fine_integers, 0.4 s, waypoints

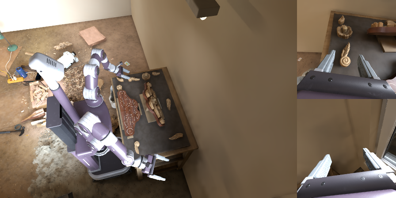R 413 -464 1197, 82 -39 -41, -47 -88 -11, 94. L 375 509 894, 78 -12 -62, -15 -99 0, 66. Base. Camera 252 -675 2302, 15 52 -84, 97 -25 1
41258,-46408,119665,24008,-6978,15978,9400,37474,50865,89436,27612,-2156,13421,6600,0,0,0

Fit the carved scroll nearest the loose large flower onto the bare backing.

41256,-46390,119658,24008,-6979,15977,9400,39088,50339,83800,27536,-2400,13477,6600,-11,-4,0
